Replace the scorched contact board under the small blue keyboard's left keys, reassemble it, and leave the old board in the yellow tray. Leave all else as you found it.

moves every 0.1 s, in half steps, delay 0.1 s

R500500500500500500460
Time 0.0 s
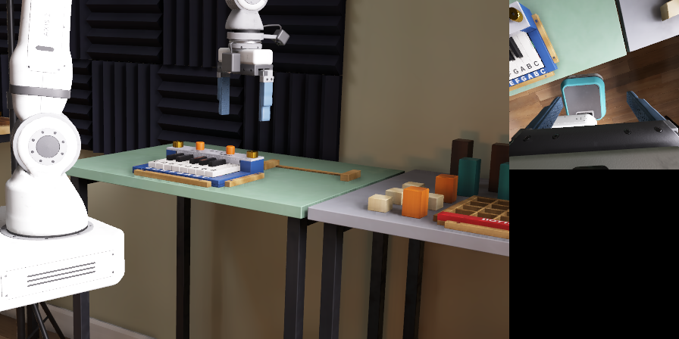C511 R504547614501600501568500426110e422456583

R501500506500508500460
R501502517500520500460
R503504532500536500460
R503506542500550500460
R503508553500562500460
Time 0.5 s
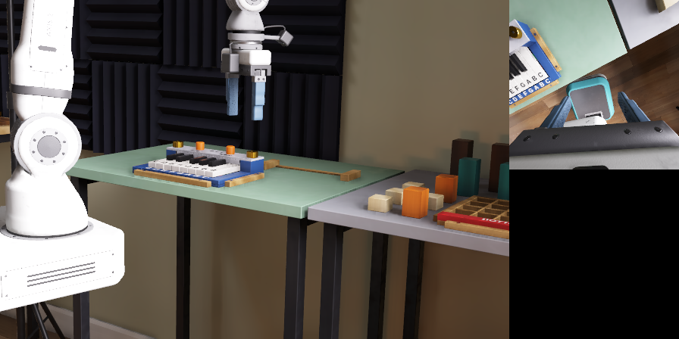C511 R504547618501600500552500414076e423456583

R504510561500572500462
R504510566500578500500
R504512566500580500500
R504514566499578498500
R504516566500578500500
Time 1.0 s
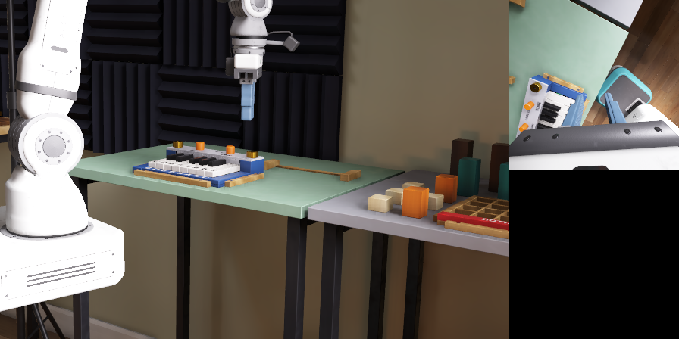C511 R505550635500600500486500401033e430457589

R504516566502578499500
R504516566502580499500
R502516566500580500500
R504518566500578500500
R504520566501578497500
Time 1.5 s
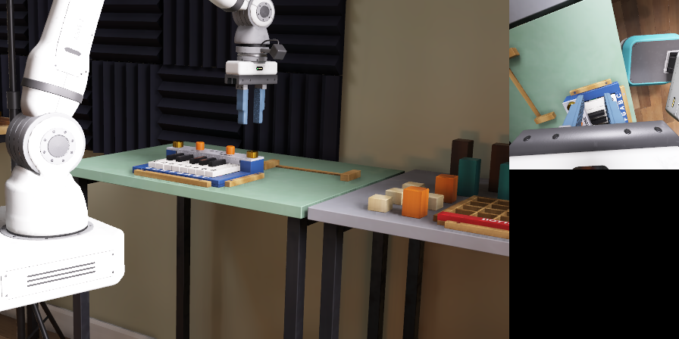C511 R506555653500600499423499436033e439460598

R503522564501578497500
R503526564502576499500
R504528561502572499500
R502528551500560500500
R502524536500546500500
